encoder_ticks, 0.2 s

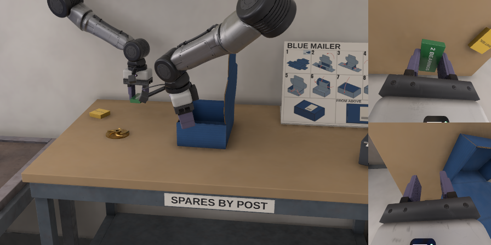R joints -59 27 -55 113 -58 -64 135, -133 -124 139, 27 -9 -96, 80 58 17, 44. L joints 21 48 -98 115 16 -66 -81, 151 211 79, 0 1 -100, -18 98 1, 40. Torso joints 610. Base. Camera -1282 -699 622, 83 42 -36, 45 -89 -1
1376,2352,1425,3329,1392,1315,3584,44,2284,2598,938,3354,2234,1295,1122,40,610,0,0,2048

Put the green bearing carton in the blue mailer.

1376,2352,1425,3330,1392,1314,3583,44,2230,2528,1003,3395,2220,1174,1308,37,610,0,0,2048
